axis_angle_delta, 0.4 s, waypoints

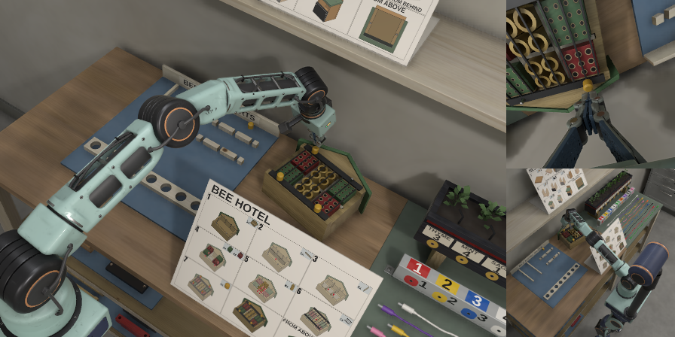R 796 -211 144, 38 -9 -92, 23 97 0, 0. Base. Camera -168 -488 1201, 57 27 -78, 53 -84 9

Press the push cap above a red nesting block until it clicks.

position: 0.0 0.0 -0.8
base: 0.0 0.0 0.0
